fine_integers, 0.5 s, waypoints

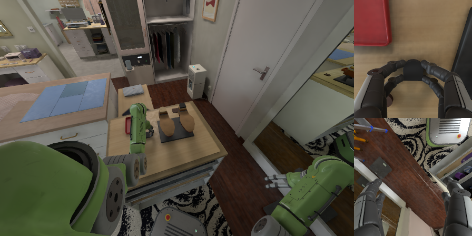R 424 -421 98, 0 0 -100, 0 100 0, 126, tips 18 -74 147, 18 74 147, -18 74 147, -18 -74 147. L 512 415 31, -1 0 -100, 58 -82 0, 29, tips 19 23 145, 18 -22 145, -18 -26 146, -18 27 146. Base. Head 20 47. Camera 111 26 762, 64 23 -73, 34 -94 0
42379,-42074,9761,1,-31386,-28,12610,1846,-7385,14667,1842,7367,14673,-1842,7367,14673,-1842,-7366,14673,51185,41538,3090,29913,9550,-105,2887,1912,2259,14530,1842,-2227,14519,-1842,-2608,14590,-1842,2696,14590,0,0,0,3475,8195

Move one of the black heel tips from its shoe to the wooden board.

42252,-42039,9897,-1,-31410,-21,12610,1846,-7381,14669,1842,7362,14675,-1842,7362,14675,-1842,-7362,14675,51011,41574,2290,29909,9557,-45,3246,1926,2497,14577,1842,-2357,14538,-1842,-2736,14607,-1842,2831,14605,-12,6,-3,3469,8191
